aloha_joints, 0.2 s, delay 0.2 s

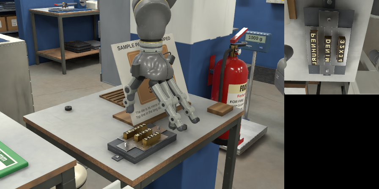R joints 43 34 45 124 -50 44 -126, 489 -23 93, -1 1 -100, -81 58 2, 132, tips 0 -79 176, 30 125 157, 0 76 178, -30 125 157. Torso joints 792. Base. Camera 418 760 446, 11 -93 -35, -99 -12 1
[0.744, 0.589, 0.785, 2.173, -0.870, 0.763, -2.200, 0.87, 0.000, -0.079, 0.176, 0.030, 0.125, 0.157, 0.000, 0.076, 0.178, -0.030, 0.125, 0.157, 0.792, 0.000, 0.000, 0.000]

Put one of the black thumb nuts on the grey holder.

[0.815, 0.556, 0.780, 2.241, -0.875, 0.714, -2.237, 0.68, 0.000, -0.067, 0.176, 0.030, 0.125, 0.158, 0.000, 0.058, 0.178, -0.030, 0.125, 0.157, 0.792, 0.000, 0.000, 0.000]
